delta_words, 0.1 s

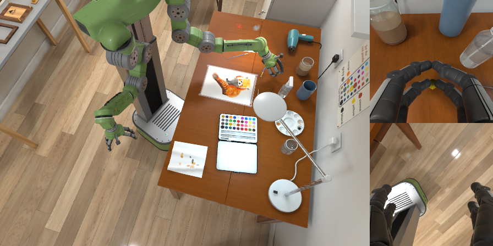R -381 1213 451, 6 99 -10, -90 1 -44, 126, tips 18 -74 147, 18 74 147, -18 74 147, -18 -74 147. L 565 1283 933, 65 70 -29, -38 -3 -93, 0, tips 18 7 146, 18 -6 146, -18 -7 147, -18 13 147. Base. Camera 1352, -3 91 41, 100 3 0

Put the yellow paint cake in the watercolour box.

R right 0 tipaway 0 L left 39 up 6 near 46 tipnear 1 cw 2 tipleft 2t500498499i500503498m500506497r500495497 B500500500
